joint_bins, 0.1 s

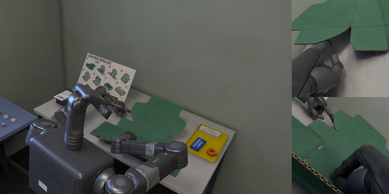R joints 96 11 -109 113 17 -80 103, 488 86 14, 39 12 -91, 88 26 41, 0, tips 15 47 120, 25 48 125, 5 49 123, -10 44 55, -22 43 49. L joints 72 33 -38 39 97 -72 -72, 679 299 -7, 14 -23 -96, -49 83 -27, 0, tips 32 -83 87, 26 -143 97, 6 -32 73, -8 -27 70, -18 -28 72. Torso joints 190. Base. Camera -412 -587 1016, 72 47 -52, 60 -80 10

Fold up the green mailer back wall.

128 128 128 128 128 128 128 0 128 128 128 128 128 128 128 128 128 128 128 128 128 128 128 129 126 127 131 127 127 131 0 128 128 128 129 128 128 128 127 127 128 128 127 127 128 127 128 128 128 128
